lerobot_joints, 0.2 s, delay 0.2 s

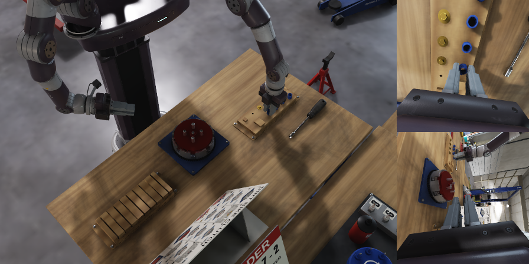R joints 53 43 80 67 -106 -76 81, 315 -178 1039, 56 81 -19, 12 15 98, 12. L joints 13 74 24 50 0 32 -93, 526 300 905, 0 0 -100, 98 18 0, 18. Torso joints 930. Base. Camera 1194 -457 2173, -48 30 -82, 56 83 -2
{"right_j1.pos": 52.7, "right_j2.pos": 42.6, "right_j3.pos": 79.9, "right_j4.pos": 67.0, "right_j5.pos": -105.9, "right_j6.pos": -76.0, "right_j7.pos": 81.3, "right_grip.pos": 13, "left_j1.pos": 13.4, "left_j2.pos": 73.9, "left_j3.pos": 23.8, "left_j4.pos": 50.4, "left_j5.pos": -0.1, "left_j6.pos": 32.0, "left_j7.pos": -92.8, "left_grip.pos": 19, "t1.pos": 930.1, "forward.pos": 0.0, "left.pos": 0.0, "turn_left.pos": 0.0}

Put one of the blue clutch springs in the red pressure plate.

{"right_j1.pos": 52.7, "right_j2.pos": 42.6, "right_j3.pos": 79.9, "right_j4.pos": 67.0, "right_j5.pos": -105.9, "right_j6.pos": -76.0, "right_j7.pos": 81.3, "right_grip.pos": 13, "left_j1.pos": 6.9, "left_j2.pos": 61.6, "left_j3.pos": 29.6, "left_j4.pos": 61.3, "left_j5.pos": -0.1, "left_j6.pos": 27.7, "left_j7.pos": -86.3, "left_grip.pos": 0, "t1.pos": 930.1, "forward.pos": 0.0, "left.pos": 0.0, "turn_left.pos": 0.0}
